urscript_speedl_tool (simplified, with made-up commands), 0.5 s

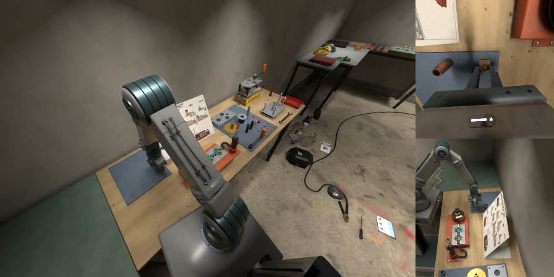R -271 704 422, 0 100 0, 73 0 -68, 22. Base. Camera 764, 0 73 68, 100 0 0

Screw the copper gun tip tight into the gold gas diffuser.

speedl(in_tool([0.000, 0.000, 0.034, 0.00, 0.00, 0.00]), a=5)
rq_move(203)
set_base([0.000, 0.000, 0.000])
